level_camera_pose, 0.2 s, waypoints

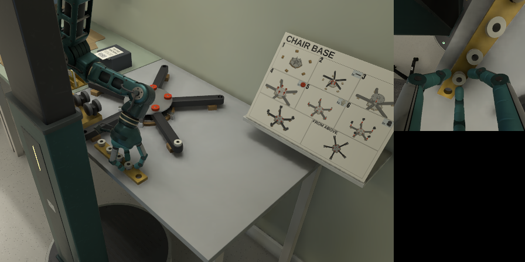R -190 826 881, 0 100 0, 70 0 72, 37, tips 0 -27 152, 23 13 152, -23 13 152. Base. Camera 1640, 2 61 79, 100 -4 0
R452707470500600500570500572037t500500500i500500500m500500500 B500500500

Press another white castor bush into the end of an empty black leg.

R452707470500600500570500572036t500499500
